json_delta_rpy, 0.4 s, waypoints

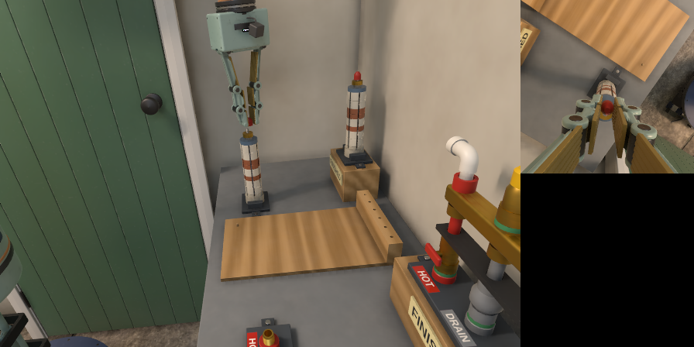R 722 239 276, 1 -1 -100, -91 -42 0, 16. Base. Camera 737 -580 534, 0 89 -46, 100 -5 -9

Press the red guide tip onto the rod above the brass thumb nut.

{"arm": {"position": {"x": -7.1, "y": 14.9, "z": -3.0}, "rotation": {"roll": 0.9, "pitch": 0.5, "yaw": 0.0}, "grip": 0.00}, "base": {"forward": -0.1, "left": 0.0, "turn_left": 0.0}}
